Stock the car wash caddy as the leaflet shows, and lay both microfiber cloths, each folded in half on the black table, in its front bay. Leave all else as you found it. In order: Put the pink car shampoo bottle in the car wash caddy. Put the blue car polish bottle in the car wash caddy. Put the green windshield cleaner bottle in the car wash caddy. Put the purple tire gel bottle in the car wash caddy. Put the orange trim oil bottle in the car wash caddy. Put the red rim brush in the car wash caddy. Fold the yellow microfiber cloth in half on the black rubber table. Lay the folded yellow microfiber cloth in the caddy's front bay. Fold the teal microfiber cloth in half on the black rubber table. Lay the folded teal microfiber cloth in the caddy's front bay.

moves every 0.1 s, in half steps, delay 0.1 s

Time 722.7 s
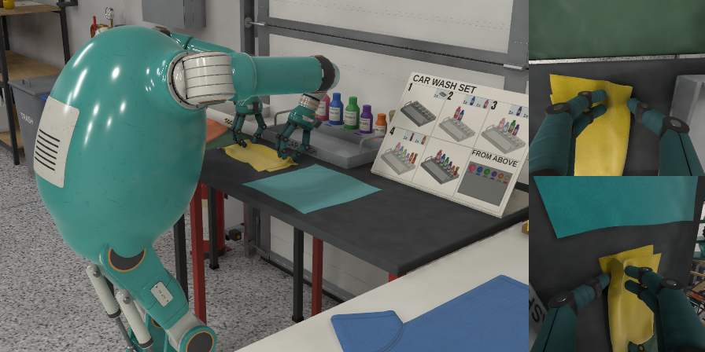C520 R518657741462589475425455451016t500483646i512517647m488516647e534585684 L489658782496600497583504555022t500521646i512482647m488482647e420584802

R504504504t500501500i500499500m500499500 L489508493t500487495i500508497m500508497
R504502504t500510496i500492497m500492497 L489508493t500478490i500515494m500515494
R504502504t500518491i500485493m500485493 L489508493t500472486i500520492m500520492
Rt500520490i500483493m500484493 L493504495t500481490i500515494
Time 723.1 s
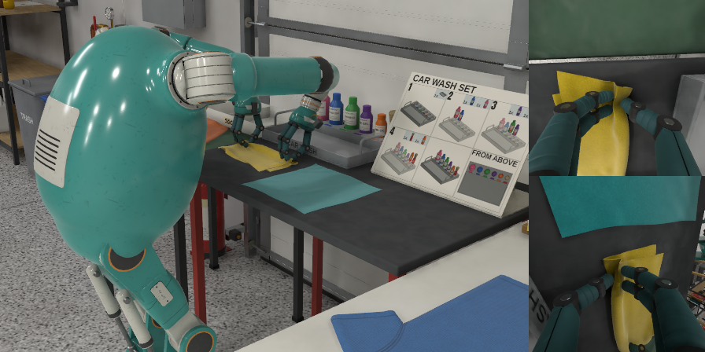C520 R519658742462589475425455451003t500490643i512511646m488511645e533586685 L487659780496600497583505555000t500508642i512491644m488492644e419584802

R504500502t500512495i500489496m500490496 L493504495t500483491
Rt500509496i500492497m500492497 L494504497t500484492i500512495m500512495
Rt500507497i500494498m500494498 L494504497t500485493i500511496m500511496
Rt500506498i500495498m500495499 Lt500486493i500510496m500510496
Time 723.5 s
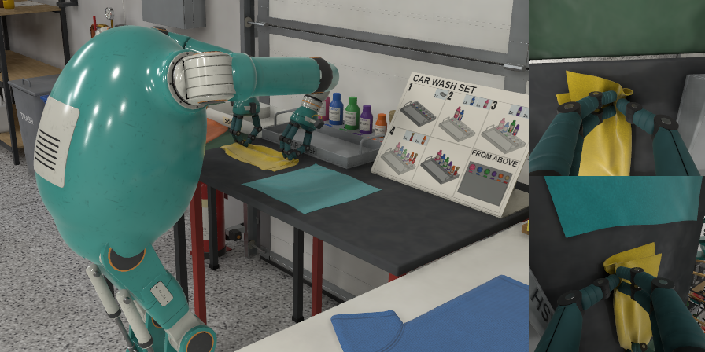C520 R520658742462589475425455451000t500495642i512507645m488507644e533586685 L487659780496600497583505555000t500508642i512492644m488493644e419584803

Rt500504499i500496499m500496499 Lt500486493
Rt500503499i500497499m500497499 Lt500487494i500508497m500509497
Rt500501500i500498500m500498500 Lt500488495i500507497m500507497
Rt500500501i500499500m500499500 Lt500489495
Rt500499501m500500501 Lt500490496i500506498
Rt500499501i500499500 Lt500491496m500506498
Lt500492497i500505499m500505498
Rt500499500i500500501 Lt500493497i500504499
Rt500501500i500499500m500499500 Lt500494498m500504499
Rt500504499i500497499m500496499 L496504498i500503499
Rt500507498i500494498m500494498 L496500498m500503499
R500498500t500507497 L496500498500500500500
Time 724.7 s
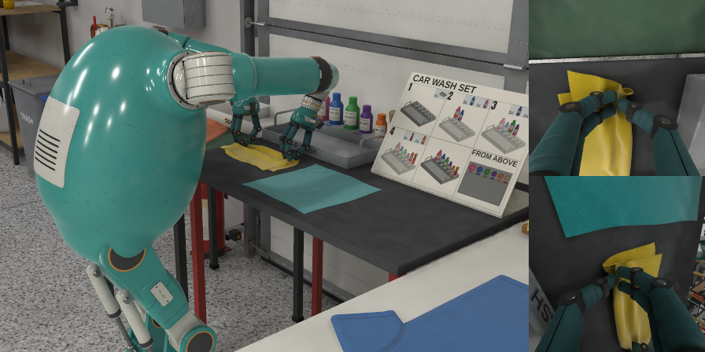C520 R520658742462589475425455451000t500493645i512507646m488507646e533586685 L486658779496600497583505555000t500509644i512492645m488493645e419584803

R500496500i500494498m500494498 L498498500502500498500
R500490500502500496500 L498494500504500496500
R498484500503500492500 L498488500
R498472498509500487500t500507497i500494498 L500480500
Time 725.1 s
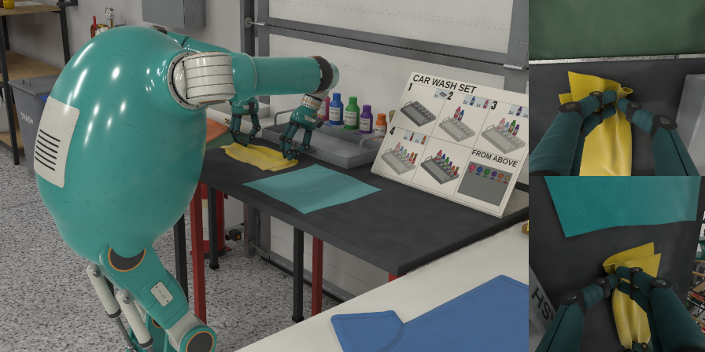C520 R520656743464590476424457451000t500494645i512506646m488506646e534584684 L486657779498600499583502555000t500508644i512492645m488492645e417583803

R498464498512500482500e525452473 L500476500
R500456498514500480500e523444473 L500474498
R498456498512500480500e517448476 L500476500
R498474498509500487500 L500486500
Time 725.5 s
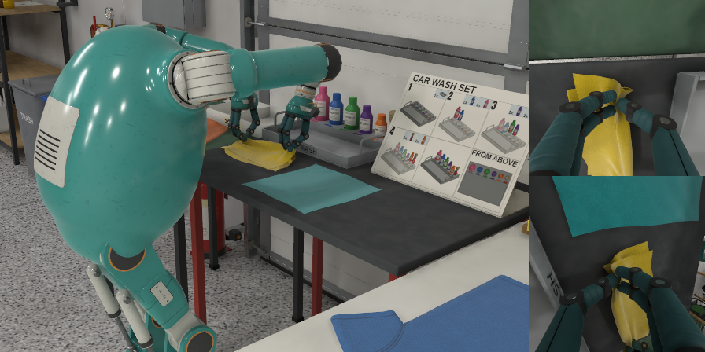C520 R520648742477596484420472447000t500494645i512506646m488506646e539573678 L486652779498600499583502555000t500508644i512492645m488492645e417580803

hold
hold
hold
R487484491 L489488493
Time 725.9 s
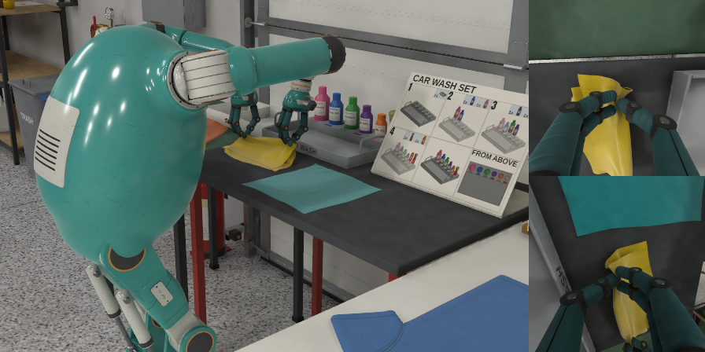C520 R520646742480597487419476447000t500494645i512506646m488506646e540572677 L486651779498600499583502555000t500508644i512492645m488492645e417580803

R471468479502496498500 L478476484498498502500
R460454470504494496500 L469464475498494502500e480472504
R454450465504494496500 L462458470496494504500
R451448463502494496500 L458456469497494506500
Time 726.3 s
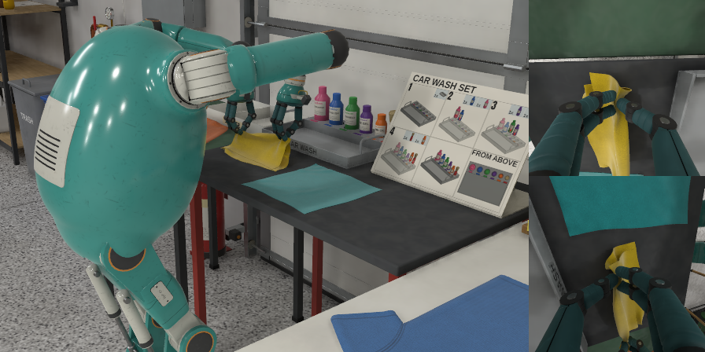C520 R513638738483598488420479444000t500494645i512506646m488506646e542565672 L481645775497600498582504557000t500508644i512492645m488492645e413575804

R449450464502494498500e504456479 L456458469497494506500
R449456464504496498500 L456462469496496504500
R449460462504498496500 L456466467
R449466460502498496500 L456470465498498502500
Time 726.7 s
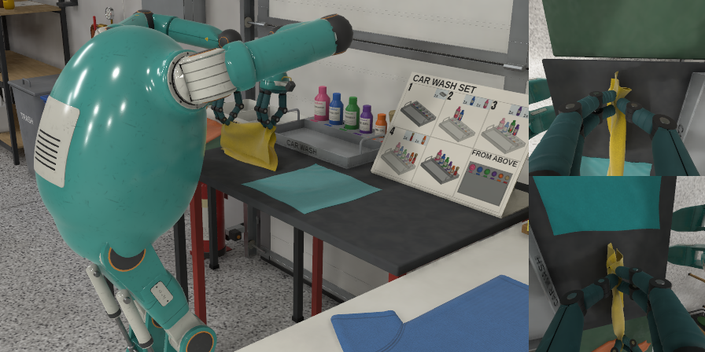C520 R502628729487599490421484441000t500494645i512506646m488506646e543556668 L471636768494600496580508560000t500508644i512492645m488492645e407570804

R449470462504500496500 L456474467
R451478463504500496500e493468493 L456478469498500502500
R460488468503500494500 L462484470
R484512488504500496500 L482506484
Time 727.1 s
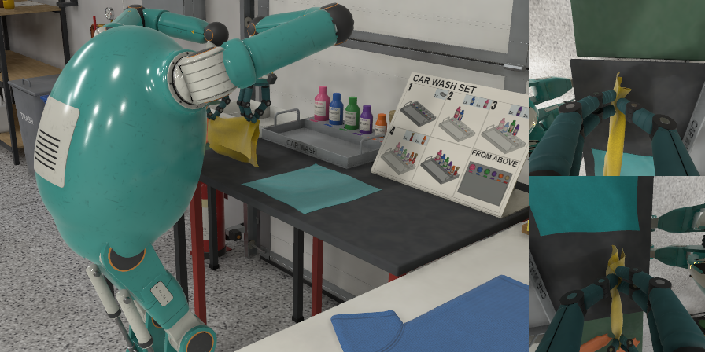C520 R491622721491599493421489440000t500494645i512506646m488506646e542550666 L462630761493600495579508560000t500508644i512492645m488492645e402566804

R507536507502500498500 L502530502500500500500
R520544516502500498500 L516538512502500498500t500495498
R524542517504500496500 L518538514504500496500
R526544519505500493500 L518536514505500491500
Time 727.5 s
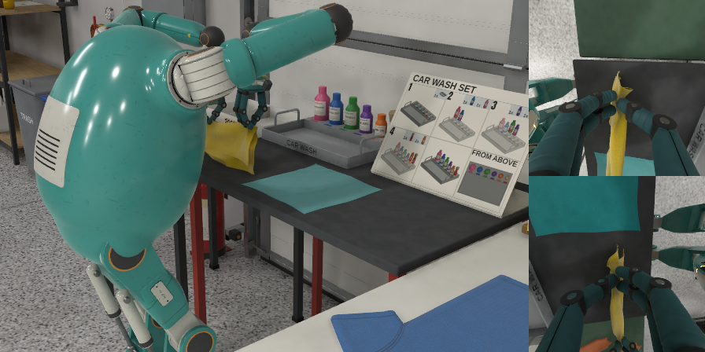C520 R493629722494600495421492440000t500494645i512506646m488506646e542554668 L462636761494600496579507560000t500508644i512492645m488492645e403570805

R529546523509500489500 L520536516509500489500
R531548525509500489500e497516512 L524538517511500487500
R531548525509500489500 L526540519510500485500
R533548524509500489500 L527540521512500484500e500516502
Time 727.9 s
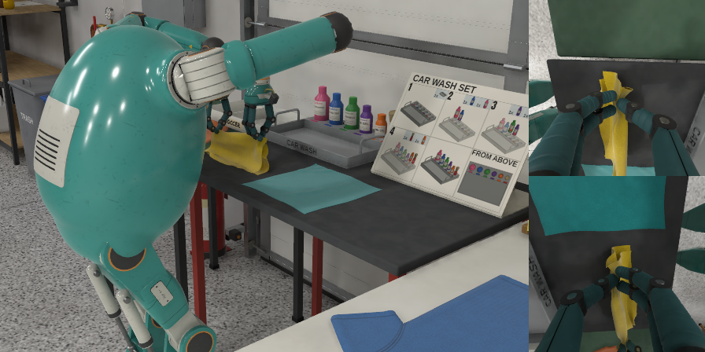C520 R500639728501600501420501440000t500493645i512506646m488506646e542559670 L467645765503600502579497561000t500508644i512492645m488492645e404575805

R533546524509500489500 L527536521514500482500e502514500
R535544526509500489500 L527534521514500482500
R535542528509500489500 L527530521512500482500m500504499
R537536528509500489500 L526524519510500485500
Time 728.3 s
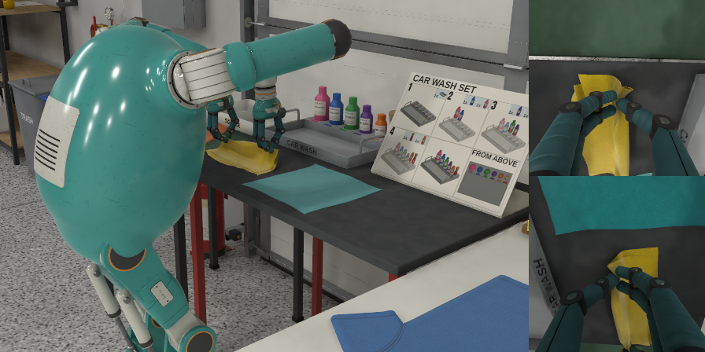C520 R507649733509599507421512440000t500494645i512506646m488506646e542564672 L473653770515598512578481560000t500508644i512492645m488492645e404579805

R537530526509500489500 L524516519511500487500
R533522524507500491500 L524512519509500489500t500494498
R531516525505500493500 L526510519507500491500
R529512523504500496500 L524508519505500493500
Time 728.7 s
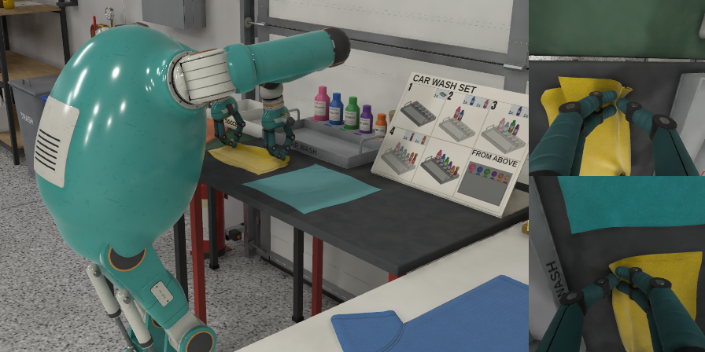C520 R515655739516598512422520441000t500494645i512506646m488506646e542568674 L479656774524595518576470558000t500508644i512492645m488492646e405582805

R524508517504500496500 L520504516505500493500i500504499m500504498
R515504510 L511500509
hold
Li500505498
